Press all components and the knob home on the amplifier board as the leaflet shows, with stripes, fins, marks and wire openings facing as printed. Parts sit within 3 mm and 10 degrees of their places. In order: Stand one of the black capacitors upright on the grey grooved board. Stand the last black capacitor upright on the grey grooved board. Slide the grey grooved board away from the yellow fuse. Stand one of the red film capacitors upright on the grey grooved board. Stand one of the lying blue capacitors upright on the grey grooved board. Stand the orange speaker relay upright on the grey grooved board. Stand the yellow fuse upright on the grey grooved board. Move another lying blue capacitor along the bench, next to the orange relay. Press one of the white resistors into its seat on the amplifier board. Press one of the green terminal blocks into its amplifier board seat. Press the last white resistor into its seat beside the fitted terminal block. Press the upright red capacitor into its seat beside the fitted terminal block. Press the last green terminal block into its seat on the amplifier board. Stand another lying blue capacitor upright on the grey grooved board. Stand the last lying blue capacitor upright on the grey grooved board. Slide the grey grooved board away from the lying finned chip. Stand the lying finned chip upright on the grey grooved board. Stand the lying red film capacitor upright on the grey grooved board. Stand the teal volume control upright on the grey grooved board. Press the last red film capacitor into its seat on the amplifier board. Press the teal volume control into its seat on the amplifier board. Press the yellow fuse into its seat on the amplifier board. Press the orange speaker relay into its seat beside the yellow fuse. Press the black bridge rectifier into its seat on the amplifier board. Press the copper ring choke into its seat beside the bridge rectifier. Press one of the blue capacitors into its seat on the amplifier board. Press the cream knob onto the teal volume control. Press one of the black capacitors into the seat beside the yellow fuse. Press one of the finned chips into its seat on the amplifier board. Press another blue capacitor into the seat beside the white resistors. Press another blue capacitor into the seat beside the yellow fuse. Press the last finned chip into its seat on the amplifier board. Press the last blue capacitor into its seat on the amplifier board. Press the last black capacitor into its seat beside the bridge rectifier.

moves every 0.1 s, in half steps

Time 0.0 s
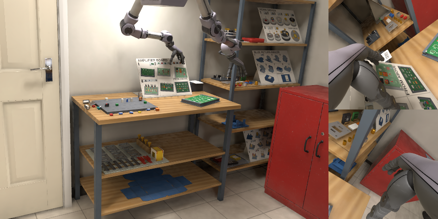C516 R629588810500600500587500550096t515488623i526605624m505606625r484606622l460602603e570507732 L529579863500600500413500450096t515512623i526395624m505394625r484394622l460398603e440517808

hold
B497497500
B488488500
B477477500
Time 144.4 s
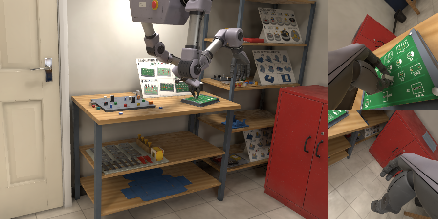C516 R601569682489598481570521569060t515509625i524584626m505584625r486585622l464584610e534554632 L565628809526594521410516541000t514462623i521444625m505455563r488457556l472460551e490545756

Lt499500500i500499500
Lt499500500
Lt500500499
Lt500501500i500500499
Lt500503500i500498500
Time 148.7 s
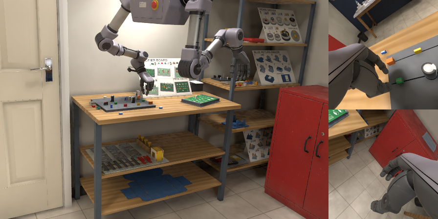C516 R601569682489598481570521569060t515509625i524584626m505584625r486585622l464584610e534554632 L477621778500600500426500567010t515471625i522436626m505456574r489460566l473462559e413538742

hold
hold
L493522492501500502500
L486540488
L486544485501500502500
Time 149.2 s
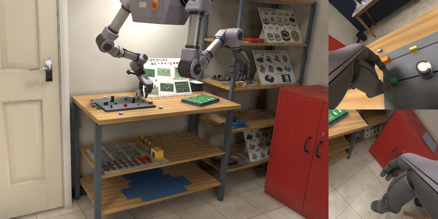C516 R601569682489598481570521569060t515509625i524584626m505584625r486585622l464584610e534554632 L475625777500600500426500567010t515471625i522436626m505456574r489460566l473462559e415540740

L490534492
L496526498
L500518500
L500510500
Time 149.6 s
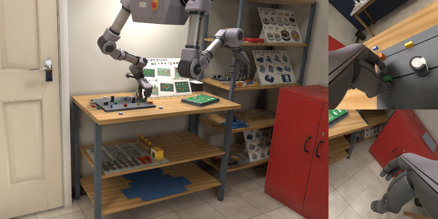C516 R601569682489598481570521569060t515509625i524584626m505584625r486585622l464584610e534554632 L474631776499600501426499567010t515471625i522436626m505456574r489460566l473462559e418542738

hold
hold
L500500500t500497500i500503500
Lt500494500i499506500
Li499506500
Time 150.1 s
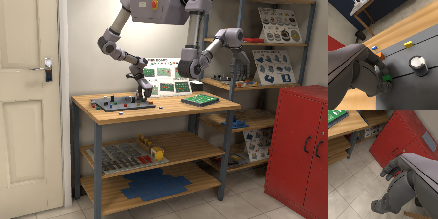C516 R601569682489598481570521569060t515509625i524584626m505584625r486585622l464584610e534554632 L474632776499600501426499567006t515468625i522438626m505456574r489460566l473462559e418542738

Lt500495500i499507500
Lt500495500i499507500
Lt501496499i500505498
Lt502488495i499512494m500500498r500500498l500500498
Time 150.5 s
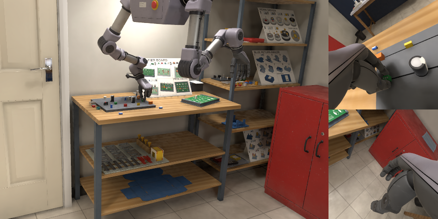C516 R601569682489598481570521569060t515509625i524584626m505584625r486585622l464584610e534554632 L474632776499600501426499567001t514466625i521443627m505456574r489460566l473462559e418542738

Lt503481492i499518491m500500497r500500497
Lt503479492i499519491m500500497l500500497
Li498519491m500500497r500500497
Lt504481493m500500497r500500497l500500498
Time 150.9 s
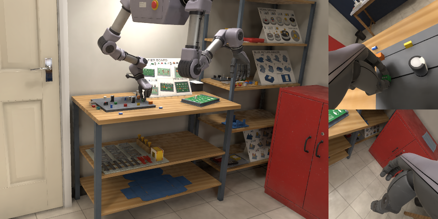C516 R601569682489598481570521569060t515509625i524584626m505584625r486585622l464584610e534554632 L474632776499600501426499567000t513463624i521444625m505456571r489460563l473462557e418542738

Lt505481493m500500497l500500498
Lm500500497r500499497l500500498
hold
L500494500m500500497r500499497l500499498
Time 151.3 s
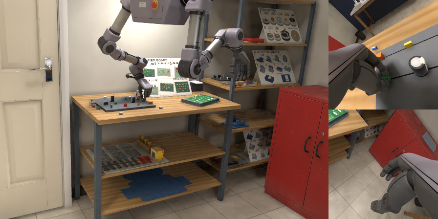C516 R601569682489598481570521569060t515509625i524584626m505584625r486585622l464584610e534554632 L474632776499600501426499567000t513463624i521444625m505456567r488459559l473462554e418542738

L500486500
L500476500
L500472500t506481493m500499498r500499499l500499498
L501470502
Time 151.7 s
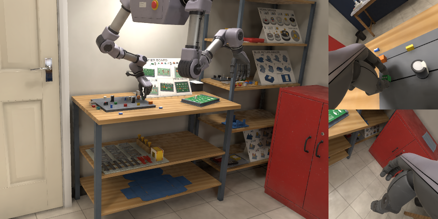C516 R601569682489598481570521569060t515509625i524584626m505584625r486585622l464584610e534554632 L474627776499600501426499567000t513463624i521444625m505456564r488458557l473461552e415540739

L505468504500498500500
L520472518503492501500
L541478534504486500500
L568496548503480498500
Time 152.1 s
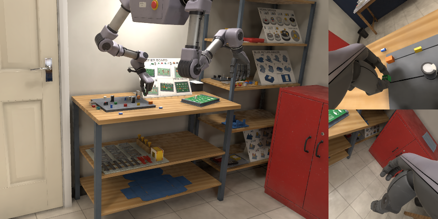C516 R601569682489598481570521569060t515509625i524584626m505584625r486585622l464584610e534554632 L478622779499600503422497563000t513464624i521444625m505455563r488458556l472461551e414539741

L589512556503474498500
L610516560503472498500
L626510560503472498500
L632500554501474497500
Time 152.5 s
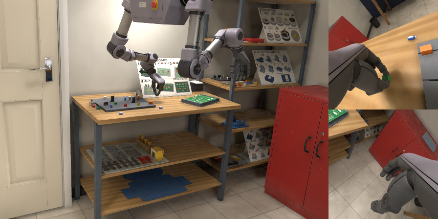C516 R601569682489598481570521569060t515509625i524584626m505584625r486585622l464584610e534554632 L496624790500600504413498549000t513464624i521444625m505455563r488458556l472461551e435549743

L633492544501478497500
L635484536498480497500
L637476528498484497500
L632470522498486497500
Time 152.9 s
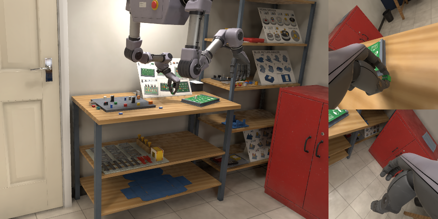C516 R601569682489598481570521569060t515509625i524584626m505584625r486585622l464584610e534554632 L527621801501600502406501533000t513464624i521444625m505455563r488458556l472461551e461553747

L618468514498490497500
L594476509499492498500
L569488506499496498500
L536502502
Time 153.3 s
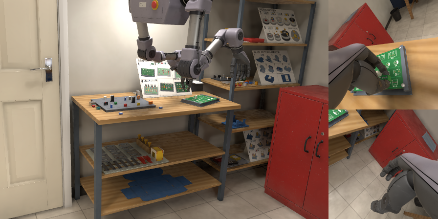C516 R601569682489598481570521569060t515509625i524584626m505584625r486585622l464584610e534554632 L548616803503600500404503528000t513464624i521444625m505455563r488458556l472461551e478551749

L513510499500498500500
L502510499t507481493i498520491l500499500
hold
hold
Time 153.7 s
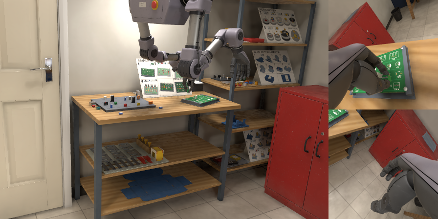C516 R601569682489598481570521569060t515509625i524584626m505584625r486585622l464584610e534554632 L550618803503600500404503527000t514464624i521444625m505455563r488458556l472460551e480550750

hold
L498510501500504500500
L499522503498508501500
L500530504
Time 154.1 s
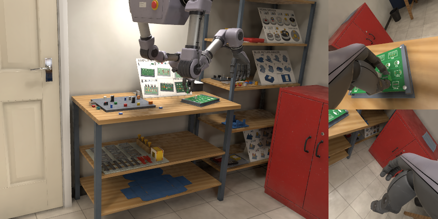C516 R601569682489598481570521569060t515509625i524584626m505584625r486585622l464584610e534554632 L549619803503600500404503529000t515464624i521444626m505455563r488458556l472460551e481550751

L501532502
L499530498
L499524498
L500518500
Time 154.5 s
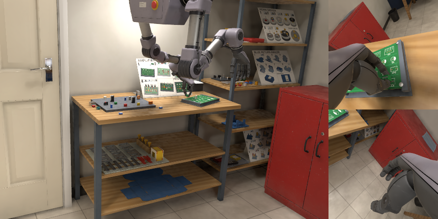C516 R601569682489598481570521569060t515509625i524584626m505584625r486585622l464584610e534554632 L549626804502600499405502530000t515464624i521444626m505455563r488458556l472460551e484548753

L500512500
L500506500
L500504500
L500504500
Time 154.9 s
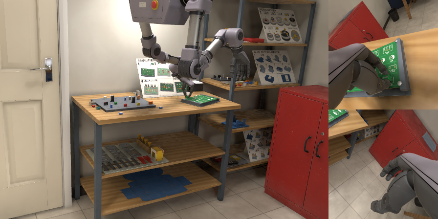C516 R601569682489598481570521569060t515509625i524584626m505584625r486585622l464584610e534554632 L549628804503600499405503530000t515464624i521444626m505455563r488458556l472460551e484548754

L499506498
L497508499
L496510498
L496510498
